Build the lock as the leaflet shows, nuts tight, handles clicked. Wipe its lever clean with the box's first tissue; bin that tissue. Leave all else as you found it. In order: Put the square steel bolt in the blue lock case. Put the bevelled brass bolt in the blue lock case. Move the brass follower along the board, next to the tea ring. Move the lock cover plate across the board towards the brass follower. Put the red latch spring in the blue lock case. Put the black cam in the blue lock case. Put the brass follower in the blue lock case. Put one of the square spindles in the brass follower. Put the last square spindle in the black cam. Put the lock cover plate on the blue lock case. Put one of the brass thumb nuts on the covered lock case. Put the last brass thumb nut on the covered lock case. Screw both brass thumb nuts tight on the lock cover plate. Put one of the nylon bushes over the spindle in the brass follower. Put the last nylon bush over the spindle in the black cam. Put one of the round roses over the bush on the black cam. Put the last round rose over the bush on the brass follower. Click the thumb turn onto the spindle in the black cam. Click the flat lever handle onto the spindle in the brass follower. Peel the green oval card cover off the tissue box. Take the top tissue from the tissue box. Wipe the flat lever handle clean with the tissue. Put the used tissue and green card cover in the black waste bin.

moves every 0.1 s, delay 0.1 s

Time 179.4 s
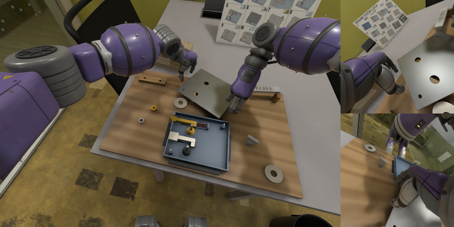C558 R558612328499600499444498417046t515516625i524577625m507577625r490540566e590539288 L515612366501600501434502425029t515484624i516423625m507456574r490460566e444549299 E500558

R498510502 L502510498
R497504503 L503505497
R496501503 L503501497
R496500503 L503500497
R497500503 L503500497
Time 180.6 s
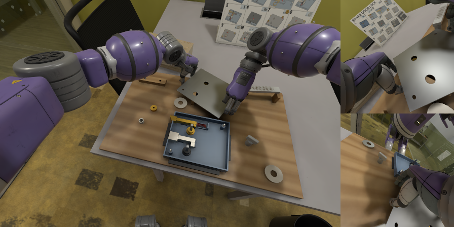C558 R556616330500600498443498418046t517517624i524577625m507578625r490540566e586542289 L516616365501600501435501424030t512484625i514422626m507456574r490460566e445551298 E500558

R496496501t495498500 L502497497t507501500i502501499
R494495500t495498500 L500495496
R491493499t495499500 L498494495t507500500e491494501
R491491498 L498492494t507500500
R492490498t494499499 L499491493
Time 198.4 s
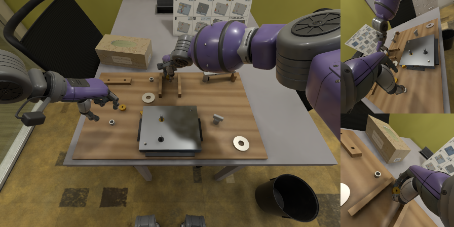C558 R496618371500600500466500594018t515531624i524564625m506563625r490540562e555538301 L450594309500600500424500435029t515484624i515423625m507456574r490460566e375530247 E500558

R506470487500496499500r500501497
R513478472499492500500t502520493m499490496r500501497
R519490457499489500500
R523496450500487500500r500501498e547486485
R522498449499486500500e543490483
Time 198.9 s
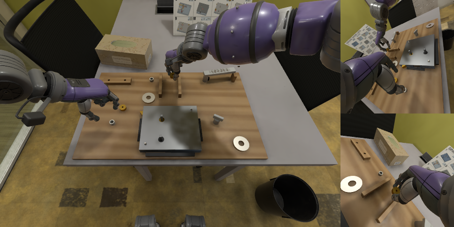C558 R502607359500600500455500590017t515531624i524564625m505563625r490541557e570527299 L450594309500600500424500435029t515484624i515423625m507456574r490460566e375530247 E500558

R522499448499486500500e542492480
R522500450499486500500i498489496r500501499e537494479
R521500454499487500500e534494478
R518502459499489500500e528496480
R512506473499493500500
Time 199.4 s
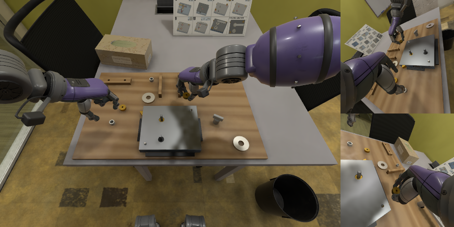C558 R514606332500600501434499575017t515531624i524563625m505563625r490543556e591523288 L450594309500600500424500435029t515484624i515423625m507456574r490460566e375530247 E500558

R505510487499496500500
R501507495
hold
hold
hold
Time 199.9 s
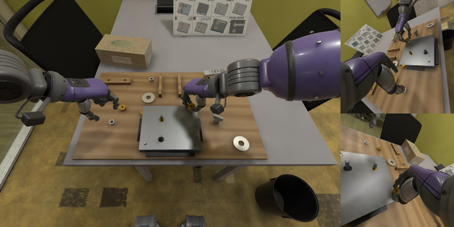C558 R517609324500600500429500570017t515531624i524563625m505563625r490543555e596524284 L450594309500600500424500435029t515484624i515423625m507456574r490460566e375530247 E500558

R500501501
hold
R500500500
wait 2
R501501499500500502500
R502502499500500503500
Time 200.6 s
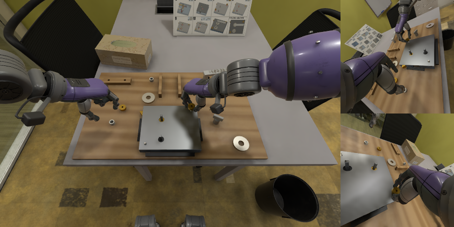C558 R517609325500600500429500570017t515531624i524563625m505563625r490543555e596524285 L450594309500600500424500435029t515484624i515423625m507456574r490460566e375530247 E500558

R501504499
R500506500
hold
hold
hold
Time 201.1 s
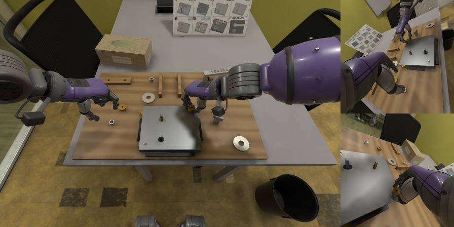C558 R517611324497600500429498570017t515531624i524563625m505563625r490543555e597527284 L450594309500600500424500435029t515484624i515423625m507456574r490460566e375530247 E500558

hold
Lt500503501i500495501m499500504
Lt500512502i503486502m498495523
Lt500521500i505481500m498478541
Rt501520494 Lt500523498i506480498m501446543
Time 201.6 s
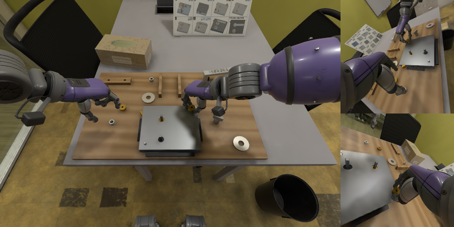C558 R517611324497600500429498570017t515531624i524563625m505563625r490543555e597527284 L450594309500600500424500435044t515492626i518411627m504456590r490460566e375530247 E500558

Lt500516497i504490498m502449526
Li503492498m501462507
Li502496499m500483500
Lm500492500
hold
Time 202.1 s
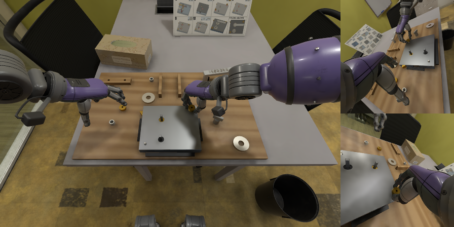C558 R517611324497600500429498570017t514531624i524563625m505563625r490543555e597527284 L450594309500600500424500435096t515512623i524394624m506395625r490460566e375530247 E500558

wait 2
R500502500 Lt500496501i500505501m500502499
R500504499500504500500 Lt500495502m500501500
R499504499500524500500e501524497 Lt500491503i500506502m500503501r500500499
R499501499500545500500e495532501 Lt500499500i500500501m500504500r500500501
R499501499500555500500 Lr500500501
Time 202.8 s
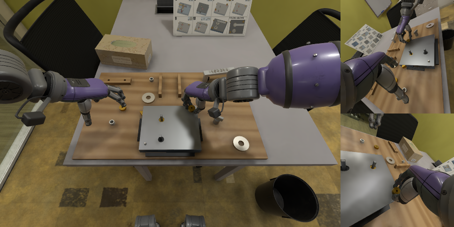C558 R517612324498600500440499580017t513531624i524563625m505563625r490543555e597531283 L450594309500600500424500435095t515507625i524399625m506395626r490460566e375530247 E500558

R499501499501553500500e471527517
R499500499501533500500t504520493
R500501499501512500500t503515496i499492498m500492497 Lr500500499
Rt501505499i500497499m500497499
Rt500499500i500501500m500501500
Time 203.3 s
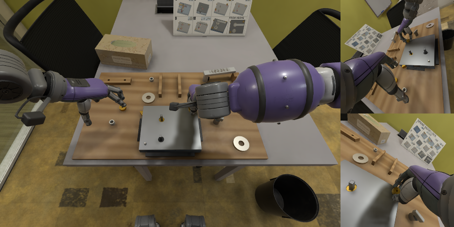C558 R517612324498600503506497600017t513531624i524563625m505563625r490543555e589542288 L450594309500600500424500435094t515508624i524398626m506399625r490460567e375530247 E500558

Rm500501500
Rt500498500i499501500m500501500
Rt500498500i500502500m500502500
Rt500493500i500505500m500505500r500499502
Rt501493500i500508500m501507500r500499505
Rt501495500i500505500m501504500r500499505
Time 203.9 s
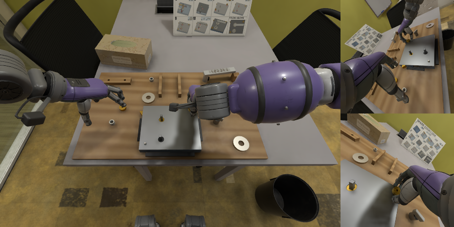C558 R517612324498600503506497600029t513525624i524569625m505569625r490542557e588542288 L450594309500600500424500435094t515508624i524398626m506399625r490460566e375530247 E500558

Ri500501500r500499506
Rt501500500r500499505 Lt500496500i500501499m500503500
Rr500499504 L500502504500503500500t500490500i500507499m500509500
L500506509500506500500t500487500i500511499m500512500
Rr500500501 L501512516500511500500t500487500i500512500m500512500
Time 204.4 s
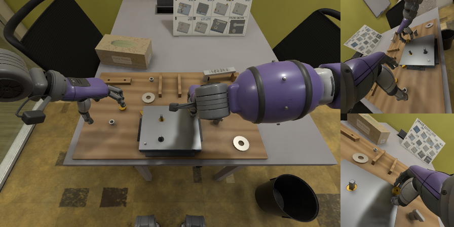C558 R517612324498600503506497600035t515522624i524571625m506572625r490540565e588542288 L450594310500600500422500438081t515501624i524404625m506405625r490460566e375530248 E500558

Rr500500501 L502517523500516500500t500487500i500513500m500512500
L502522531499522501500t500493500i500514500m500512500
L502524535500524501500t500495500i500506500m500505500
L503522531501522500500t500496500i500505500m500505500
L502520524501517499500
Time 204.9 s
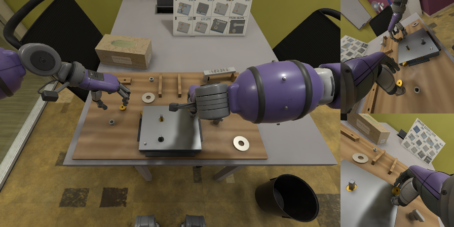C558 R517612324498600503506497600035t515522624i524571625m506572625r490540566e588542288 L451605325499600499405499470051t515487624i524422625m506421625r490460566e382535263 E500558

L501516514501510500500t500501500i500501500m500501500
L500512506t500490499i500505500m500505499r500500499
L500506501500501500500t500499500i500500501m500501500r500500501
Lt500493499i500504499m500504499r500500499
L500500500t500503501i500498500m500498501r500500501
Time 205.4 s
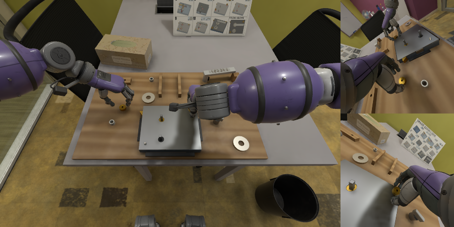C558 R517612324498600503506497600035t515522624i524571625m506572625r490540566e588542288 L452612330500600499402500482040t515481624i524425626m506426625r490460566e389540271 E500558

hold
hold
Lt500501500m500499500
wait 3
L500504500
L501508501
L501512501
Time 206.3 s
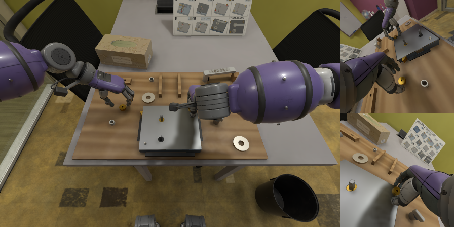C558 R517612324498600503506497600035t515522624i524571625m506572625r490540566e588542288 L451613330500600499402500482044t515483625i524424625m506424625r490460566e389541271 E500558

L501515501t500496500i500503500m500503500
L500514500t500494500i500505500m500505500
L500509500501500500500i500505500m500505500
L500504500t500495500i500505500m500505500
Lt500495500i500505500m500505500
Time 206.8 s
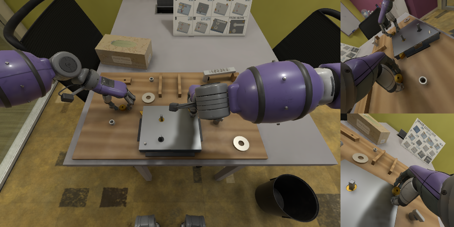C558 R517612324498600503506497600035t515522624i524571625m506572625r490540566e588542288 L452619331500600500402500482034t515477625i524429625m506429625r490460566e390544272 E500558

Lt500495500i500505500m500505500
L500500500t500495500i500505500m500505500
Lt500495500i500505500m500505500e501496503
Lt500495500i500505500m500505500
Lt500498499i500501499m500501499
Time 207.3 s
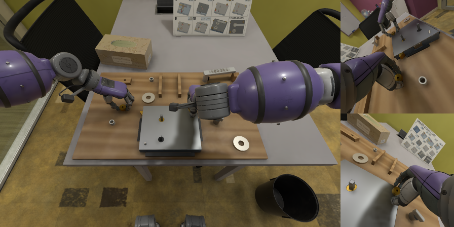C558 R517612324498600503506497600035t515522624i524571625m506572625r490540566e588542288 L452619330500600500402500482021t515472625i524436626m506436626r490460566e390543272 E500558

Lt500490497i499504499m500504498r500500499
Lt501482494i499507497m500508496r500500497
Lt502477493i498511497m500511496
L500499500t502479493r500500497
L500494500t503479493r500500497
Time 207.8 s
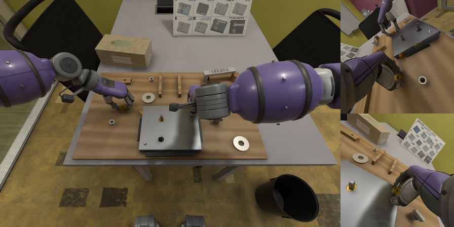C558 R517612324498600503506497600035t515522624i524571625m506572625r490540566e588542288 L452619330500600500402500482018t515469624i524437625m507436625r490460564e390543272 E500558

L500487500m499511495r500500497
L500476500r500500497
L502468497
L508468488500502500500r500499497
L515474477500503500500
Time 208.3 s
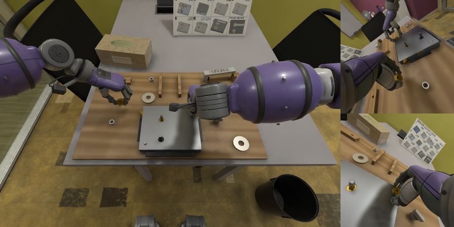C558 R517612324498600503506497600035t515522624i524571625m506572625r490540566e588542288 L453608329500600501401500483018t515470624i524437625m506437625r490460559e388539271 E500558

L522485467500504500500
L527495460499505500500r500499498e496495495
L529500457499506500500e497496497
L529500457500506500500e499498499
L527501458500506500500e501501501
